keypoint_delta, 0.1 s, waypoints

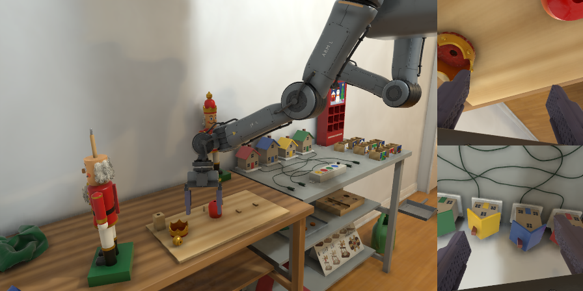R 413 212 1365, -16 96 23, -59 9 -80, 94. L -66 439 834, -2 94 -34, 100 0 -4, 86. Base. Camera 520, -1 27 96, 100 5 0

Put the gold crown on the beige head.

R500501500500500500500500500 L490498502479500480485501525 B500500500
